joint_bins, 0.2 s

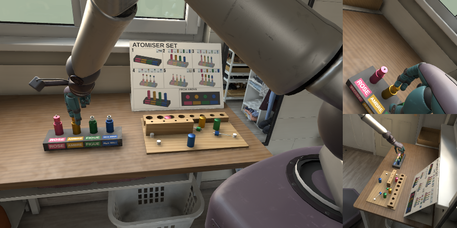R joints -43 59 -24 80 -19 7 52, 664 267 104, 10 -1 -100, 99 5 10, 33, tips 15 22 125, 24 70 125, 6 71 125, -10 40 66, -22 39 60. Torso joints 678. Camera -31 339 479, 76 -45 -47, -48 -87 7

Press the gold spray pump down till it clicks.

134 112 133 138 126 132 121 114 128 128 128 128 130 128 128 130 129 128 128 128 128 128 128 128
